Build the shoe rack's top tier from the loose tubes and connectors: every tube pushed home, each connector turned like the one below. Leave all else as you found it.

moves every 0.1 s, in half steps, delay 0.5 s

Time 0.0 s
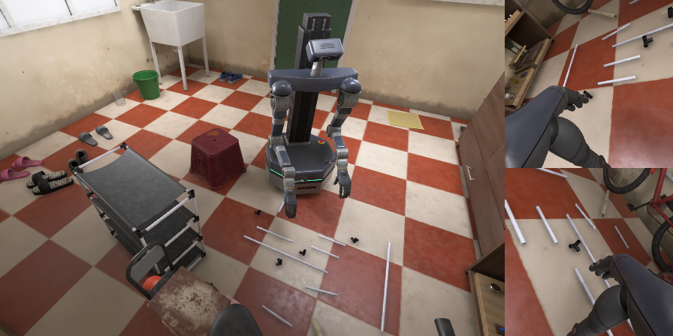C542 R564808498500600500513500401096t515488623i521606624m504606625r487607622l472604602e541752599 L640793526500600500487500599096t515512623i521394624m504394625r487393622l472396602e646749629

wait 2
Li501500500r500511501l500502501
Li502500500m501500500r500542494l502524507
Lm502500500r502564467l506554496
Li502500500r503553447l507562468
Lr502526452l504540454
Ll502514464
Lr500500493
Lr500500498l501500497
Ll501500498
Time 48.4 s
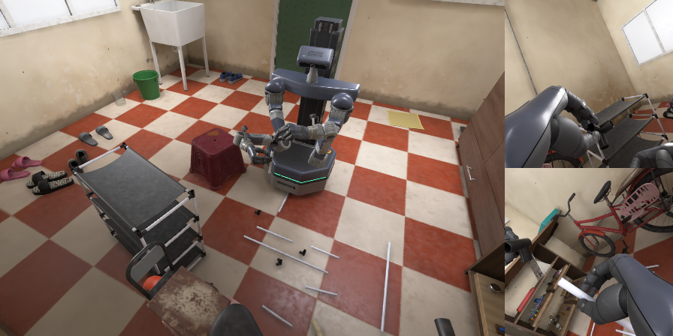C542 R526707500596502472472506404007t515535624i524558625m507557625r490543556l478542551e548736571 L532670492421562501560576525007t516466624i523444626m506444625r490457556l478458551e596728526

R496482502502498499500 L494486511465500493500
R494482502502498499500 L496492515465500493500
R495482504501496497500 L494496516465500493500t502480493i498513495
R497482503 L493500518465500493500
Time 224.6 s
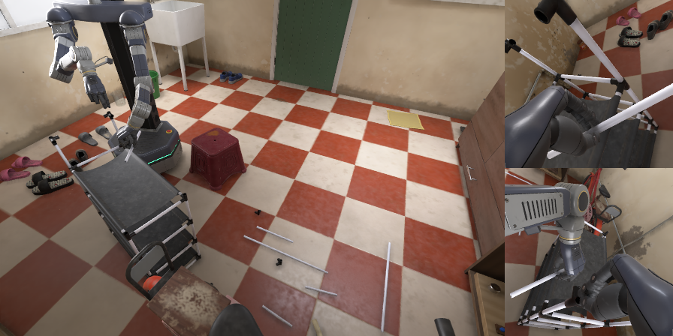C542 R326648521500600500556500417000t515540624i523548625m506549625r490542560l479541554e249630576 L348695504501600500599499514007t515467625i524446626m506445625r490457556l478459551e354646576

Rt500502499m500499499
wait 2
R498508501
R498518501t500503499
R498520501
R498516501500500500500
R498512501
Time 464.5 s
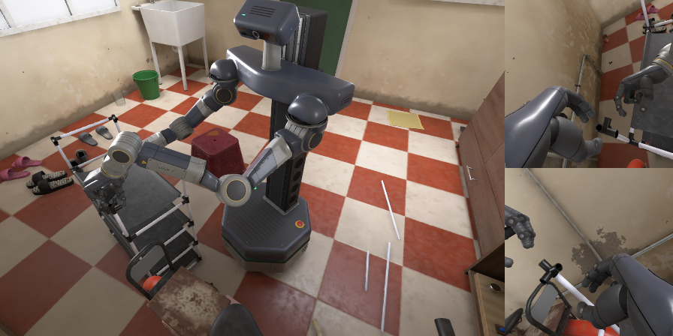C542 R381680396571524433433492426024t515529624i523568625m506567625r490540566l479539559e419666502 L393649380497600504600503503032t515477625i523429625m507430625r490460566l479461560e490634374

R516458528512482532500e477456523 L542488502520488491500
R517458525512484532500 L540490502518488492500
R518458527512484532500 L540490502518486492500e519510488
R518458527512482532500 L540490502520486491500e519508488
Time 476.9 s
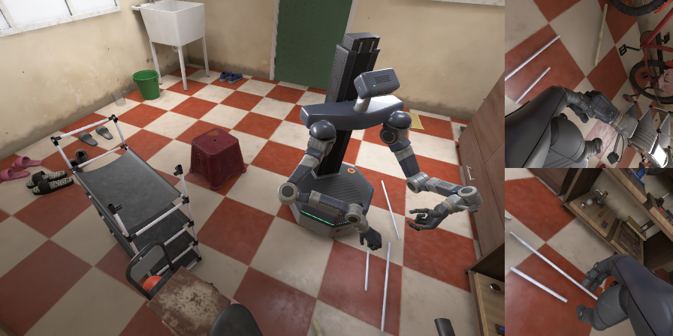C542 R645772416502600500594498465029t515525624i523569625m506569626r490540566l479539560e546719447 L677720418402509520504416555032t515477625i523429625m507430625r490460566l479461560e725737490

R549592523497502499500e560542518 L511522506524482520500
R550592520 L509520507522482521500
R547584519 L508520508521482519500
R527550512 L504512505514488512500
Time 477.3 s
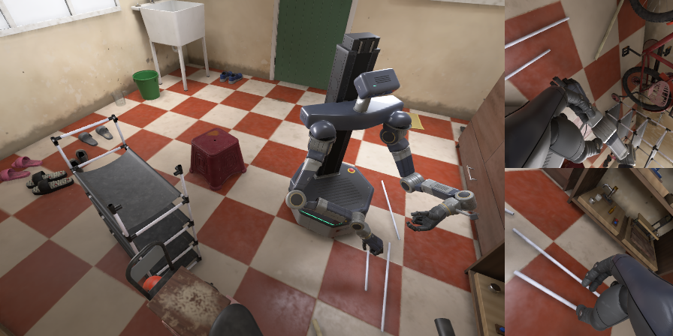C542 R657795422502600500594498465029t515525624i523569625m506569626r490540566l479539560e557730449 L680725419401488503512408538032t515477625i523429625m507430625r490460566l479461560e722743496

R508516503
hold
hold
hold
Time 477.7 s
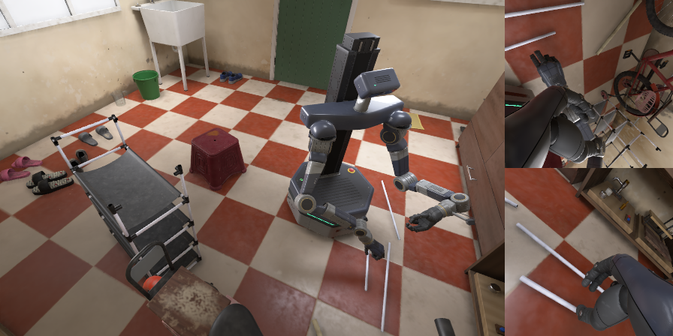C542 R667813426502600499594498465029t515525624i523569625m506569626r490540566l479539560e571740452 L682729420404475488521405525032t515477625i523429625m507430625r490460566l479461560e717748503

hold
hold
R499498498 L498500501
hold
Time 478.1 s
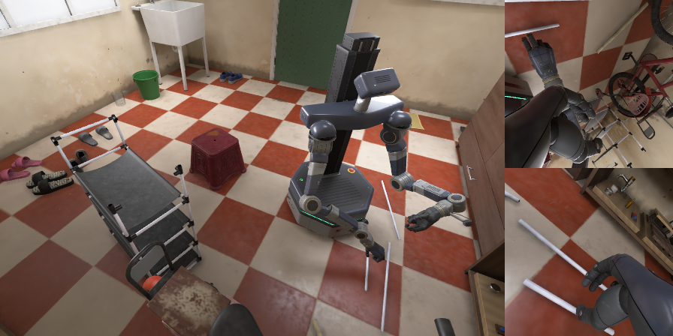C542 R672823428502600499593497464029t515525624i523569625m506569626r490540566l479539560e576742454 L684731420407470478526405519032t515477625i523429625m507430625r490460566l479461560e715750505

R499498498
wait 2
R502540499
R504580498
R502582499
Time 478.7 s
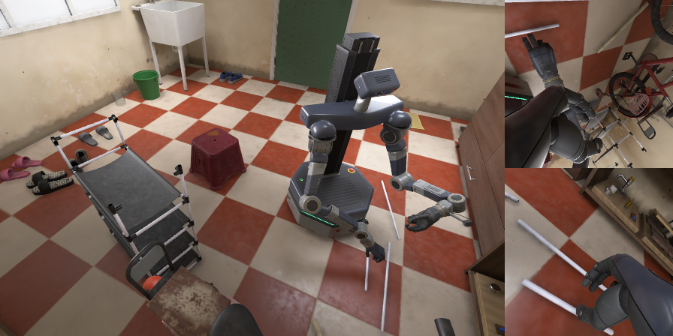C542 R672822428503600498593497464029t515525624i523569625m506569626r490540566l479539560e575742454 L683731420407470479526405519032t515477625i523429625m507430625r490460566l479461560e715750505

R502564499500500500500
R502550499
R501538497
R499526498
R499514498499500498500e522496495
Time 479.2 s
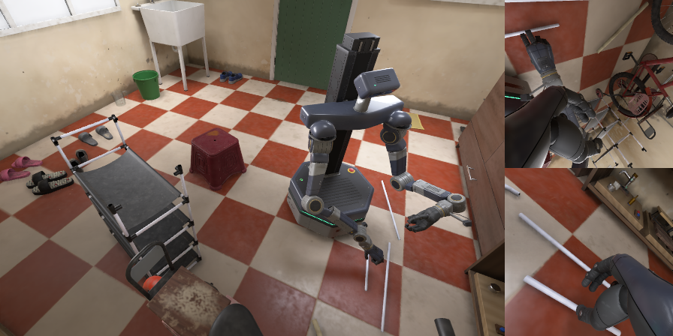C542 R672831428502600499593497465029t515525624i523569625m506569626r490540566l479539560e580743454 L683731420407470479526405519032t515477625i523429625m507430625r490460566l479461560e715750505

R500506500
hold
hold
Rt499502500
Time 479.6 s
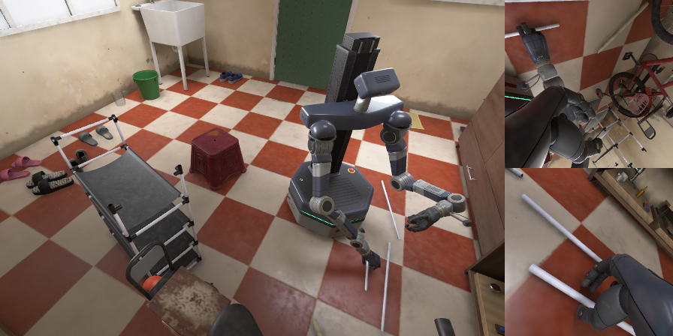C542 R672843428502600499594498465029t515525624i523569625m506569626r490540566l479539560e591741451 L683731420407470479526405519032t515477625i523429625m507430625r490460566l479461560e715750505

Rt499505500i500496500m500495500
R498500505i500495500m500494500
R498498505i500495500
R498496505t499506500i500495500m500494500
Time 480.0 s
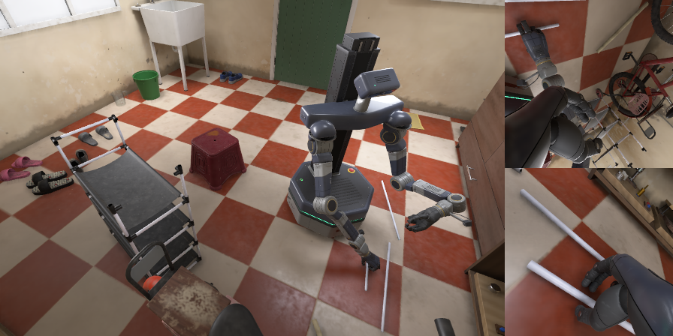C542 R673845427503600499594497465030t516524624i523569625m506569626r490540566l479539560e594740450 L683731420407470479526405519032t515477625i523429625m507430625r490460566l479461560e715750505

R500496504t499506500i500495500m500494500
Rt500505500i500495500m500494500
Rt500505500i500494500m500494500
Rt500506500i500494500m500494500
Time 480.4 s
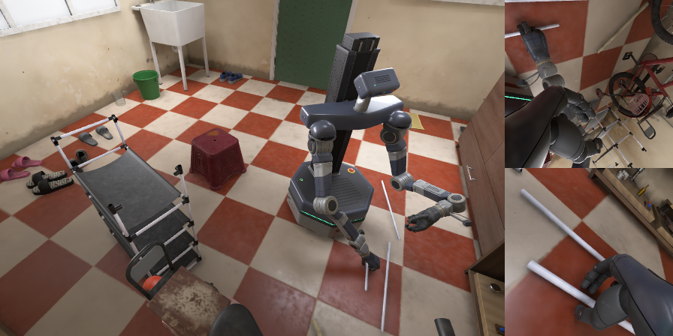C542 R672845427502600499594497465026t516524625i523566626m506565626r490540566l479539560e594740450 L683731420407470479526405519032t515477625i523429625m507430625r490460566l479461560e715750505

Rt500506500i500494500m500496500
Rt500500499m500499499
R499500503t500507498i500498499m500496498
Rt501511496i499496498m500494497r500500497l500500498
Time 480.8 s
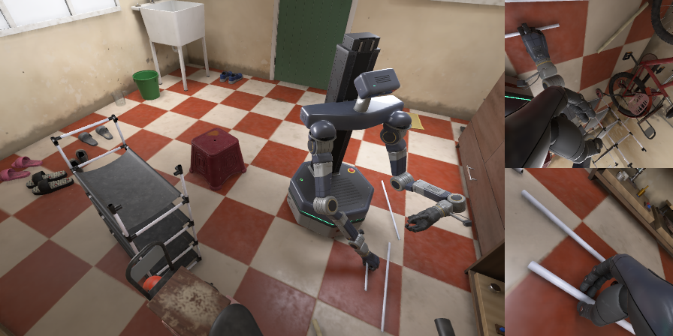C542 R672845427503600499594497465012t515531625i523559626m506558626r490540566l479539560e594739450 L683731420407470479526405519032t515477625i523429625m507430625r490460566l479461560e715750505

Rt501514496m500494497l501500497
Ri499495498r500500497
R501500502t501512497m499494497r500500497l501501497
Rr500500497
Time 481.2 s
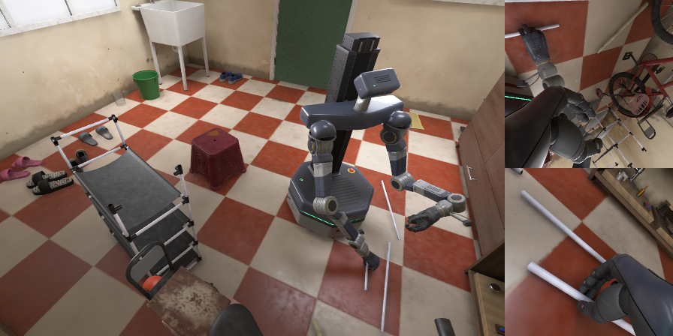C542 R672844427503600499594497465009t515532625i524555626m506556626r490540566l479539560e593739450 L683731420407470479526405519032t515477625i523429625m507430625r490460566l479461560e715750505

Rl500500498
R499500503r500500497l500500498
hold
Rr500501497l500501498
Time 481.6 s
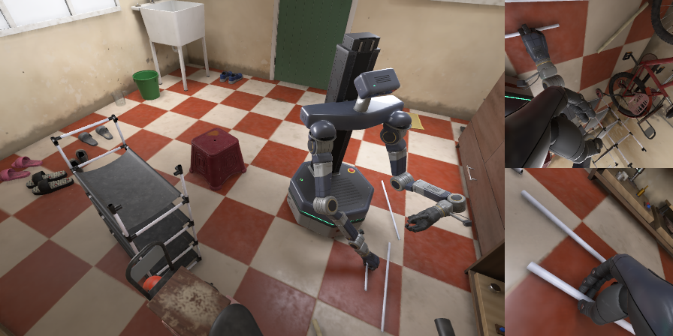C542 R672845427503600499594497465007t515533625i524555626m507555626r490540563l479539557e593739450 L683731420407470479526405519032t515477625i523429625m507430625r490460566l479461560e715750505

hold
hold
Rr500501499l500501498
R499498503
hold
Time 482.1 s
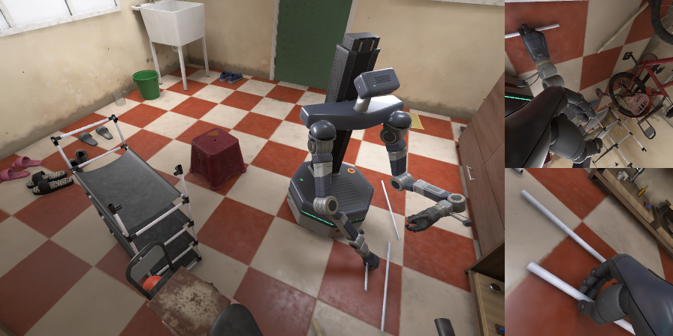C542 R672845427503600499594497465007t515533625i524555626m506555626r490540560l479540554e594739450 L683731420407470479526405519032t515477625i523429625m507430625r490460566l479461560e715750505

Rr499501499
hold
L500500500
R500492504e491506504 L498512501
R500484504e476512510 L498524501500498500500
R500472500500500500500e465516515 L498530501
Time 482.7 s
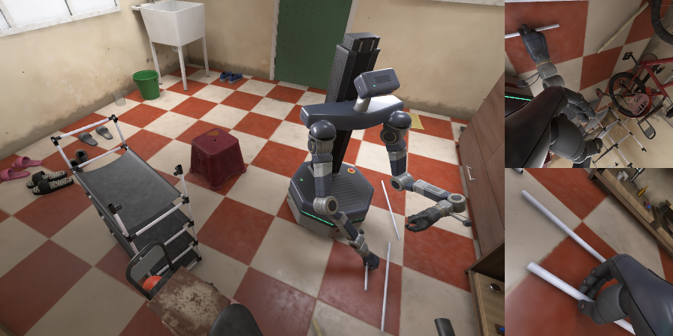C542 R672845427503600499594497465007t515533625i524555626m506555626r490542557l478541551e593739450 L683731420407470479526405519032t515477625i523429625m507430625r490460566l479461560e715750505

R500460500 L498530501500498500500
R500448500 L498530501
R500442500 L498532501498496501500
R497434499498496496500 L498530501
R496428500497490493500 L498530501
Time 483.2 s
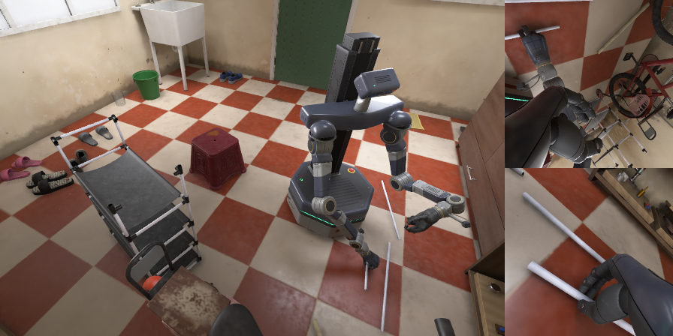C542 R672844428503600499594497465007t515533625i524555626m506555626r490542556l478541551e591740451 L683733420407470478526405519032t515477625i523429625m507430625r490460566l479461560e714751506

R493424503496482486500 L497530499499498498500
R490424507496476480500 L496530500
R487428506498476479500e455436452 L496528502500498500500
R487432506498476481500e459452470 L498526501500496500500
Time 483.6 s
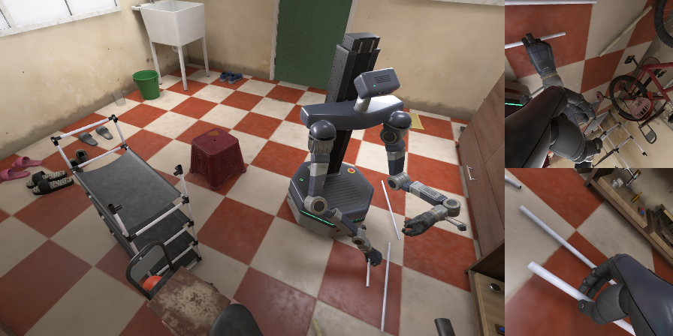C542 R672835428503600499594497465007t515533625i524555626m506555626r490542556l478541551e582743454 L683740420408469477526406520032t515477625i523429625m507430625r490460566l479461560e712752509

R487430506496476480500e452490510 L500528500
R487426506495474478500 L498530501500498500500
R489422505495474478500 L498530501498498501500
R489420505494472476500 L498530501498498501500
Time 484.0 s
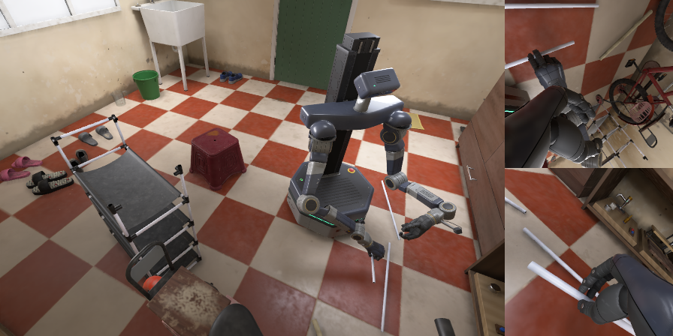C542 R671817428513599497596486477007t515533625i524555626m506555626r490542556l478541551e570736449 L683747420408469476526406521032t515477625i523429625m507430625r490460566l479461560e710754510

R487422506494472476500e479518533 L498530501500498500500
R486424504495472478500e484508520 L498530501500498500500
R486424504495472478500e491504510 L498530501500496500500
R488424503497474477500e495500504 L498530501
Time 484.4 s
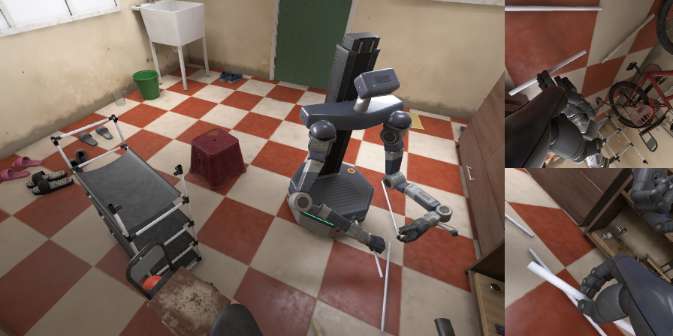C542 R669801429528596498596472495007t515533625i524555626m506555626r490542556l478541551e560733449 L682754419409469474526406522032t515477625i523429625m507430625r490460566l479461560e708755512

R488424503495474478500e499496498 L498530501500498500500
R488424503495474478500e501494493 L498528501498498501500
R493448503497480484500e503496492 L498520501
R497480503t502512496i498494498m500495498r500501499
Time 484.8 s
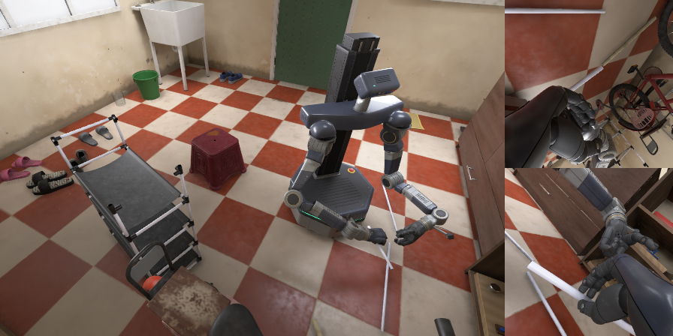C542 R667784430545590502588456515007t515533625i524555626m506555626r490542556l478541551e554736456 L682761419409468473526406523032t515477625i523429625m507430625r490460566l479461560e707755513

hold
R500500500
hold
hold
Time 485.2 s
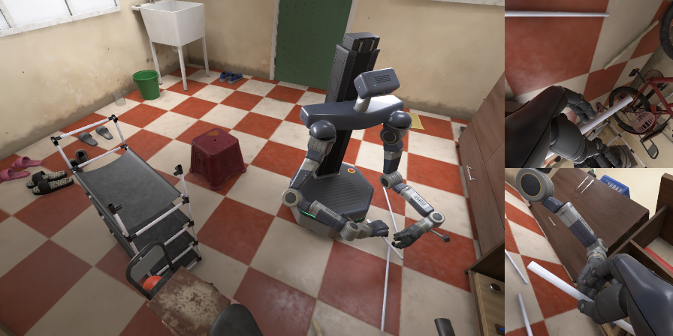C542 R665769431556582508577444532007t515533625i524555626m506555626r490542556l478541551e553736457 L682767419410468471526406523032t515477625i523429625m507430625r490460566l479461560e706756514

hold
R500502500
hold
hold
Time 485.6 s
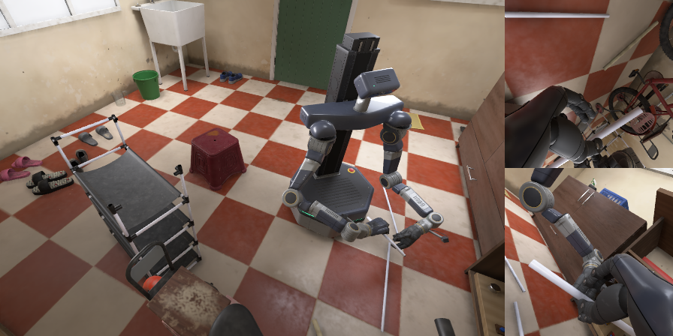C542 R664764431560579511572441537007t516534624i523556626m507555626r490543556l478541551e554735456 L682769419410468471526406524032t515477625i523429625m507430625r490460566l479461560e705756514

hold
L474496496504502500500
L451492493507504501500
L456490493
L475492493
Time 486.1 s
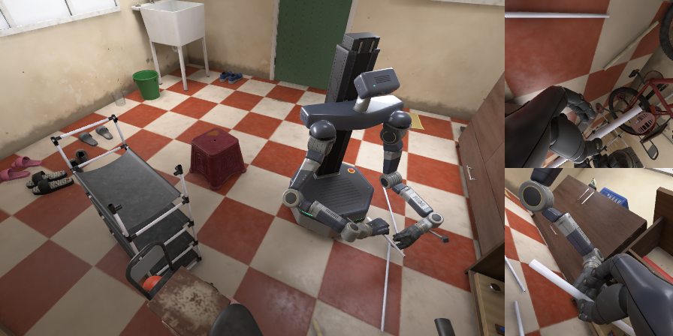C542 R664764431560579511572441536007t516534624i523556626m507555626r490543556l478541551e554736456 L682769419410468471526406524032t515477625i523429625m507430625r490460566l479461560e705756514

L483494496
L485494496
L490494498
hold
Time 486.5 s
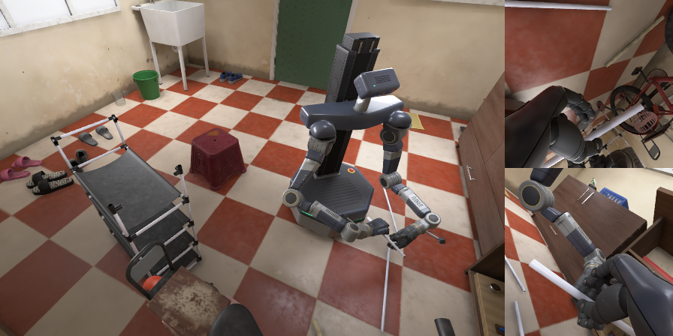C542 R664764431560579511572441536007t516534624i523556626m507555626r490543556l478541551e554736456 L675768418410468471527406521032t515477625i523429625m507430625r490460566l479461560e705756514

L501498502500502500500
L501500502
Rt500511497i499493497
Lt500495500i500504500m500504500
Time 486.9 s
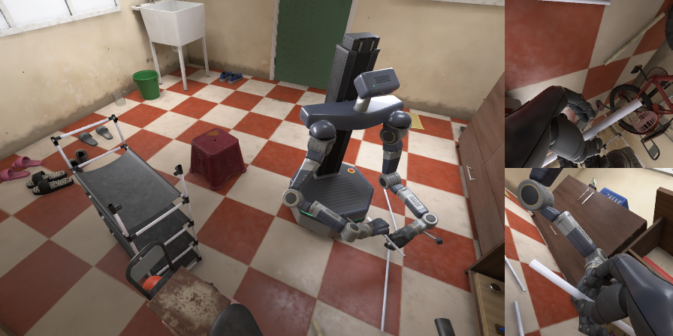C542 R664764431560579511572441536007t516534624i523556626m507555626r490543556l478541551e554736456 L672767417410468471527406521032t515477625i523429625m507430625r490460566l479461560e704756514

Lt500494500i500505500
Li500505500m500504500
Lt500495500i500505500m500505500
Lt500495500i500505500
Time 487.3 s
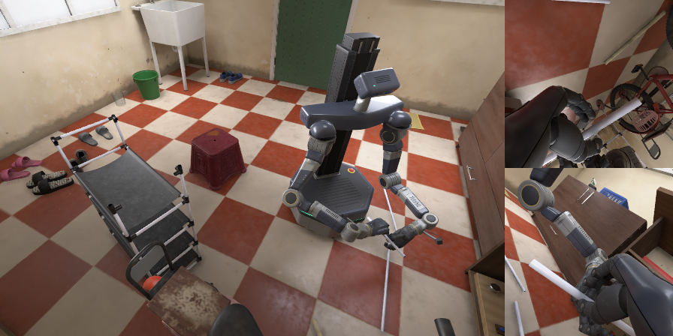C542 R664764431560579511572441536007t516534624i523556626m507555626r490543556l478541551e554736456 L671766417409468472527406520032t515477625i523429625m507430625r490460566l479461560e704756513

Li500505500m500505500
Lt500495500i500505500m500505500
Lt500495500i500505500m500505500
Lt499495500i500505500m500505500
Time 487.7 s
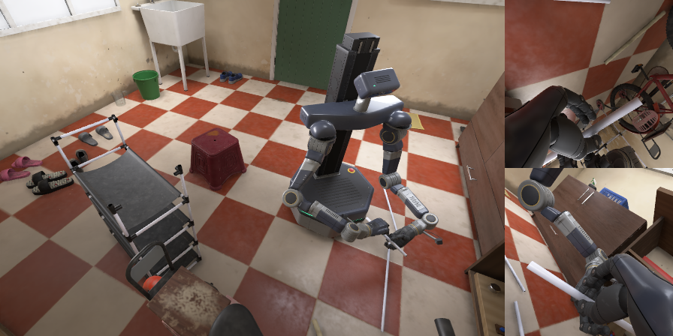C542 R664764431560579511572441536007t515533625i524555625m507555626r490543556l478541551e554736456 L671766417409468472527406520022t515471625i523434625m507434625r490460566l479461560e704756513

Lt500496498i500502499m500501499
Lt501488496i499505498m499504498r500499498l500499498
Lt502480492i498508496m499507496r500500497l501500497
Lt502480492i498509496m499508496
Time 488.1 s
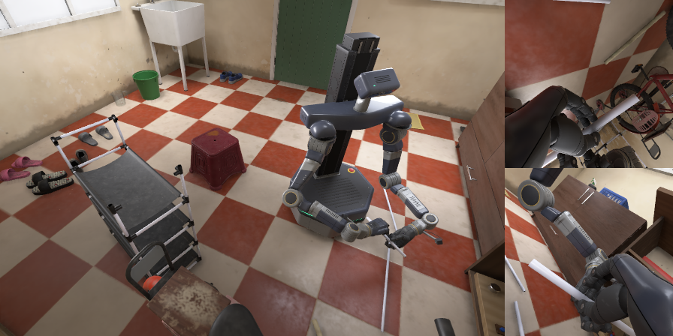C542 R664764431560579511572441536007t515533625i524555625m506555626r490543556l478541551e554736456 L671766417409468472527406520012t516467625i523440626m507440625r490460566l479461560e704756513

Lt502478491i498511496m499510495r500500497l501499497
Lt502478490i498511496m499510495r500500497l501500497
Lt503477489i498512495m499511494
Lt503476489i498512495m500512494r500500497l500500498
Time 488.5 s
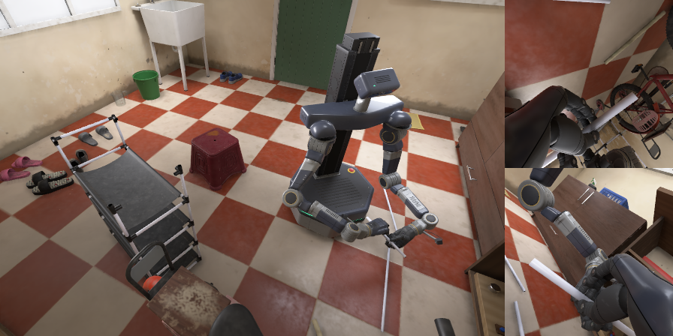C542 R664764431560579511572441536007t515533625i524555625m506555626r490543556l478541551e554736456 L671766417409468472527406520007t515464624i523442625m506442625r490460565l479461559e704756513

Rt501509497i499496499m500496498 Lm500506497l500500498
Rm500497499 Lt502485493m500505498r500499497
Rt500498502i501501502m500499501r500497510l501498509 Lt500507503i501497501m501495503r500500506l500500506
Rt500499502i501499501 Lt501499500i500502499m501499501r500499505l500500505
